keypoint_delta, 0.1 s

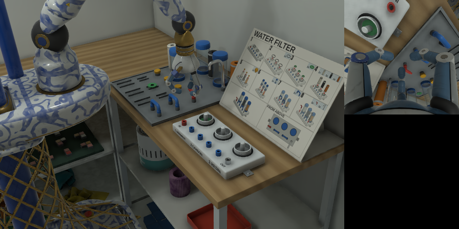R 13 681 1259, 1 100 2, -60 -1 80, 38, tips 0 -27 133, 23 14 133, -23 13 132. Base. Camera 782, -3 52 85, 100 6 0

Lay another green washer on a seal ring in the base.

R473493546499500507499499495t500499500i500500500m500500500
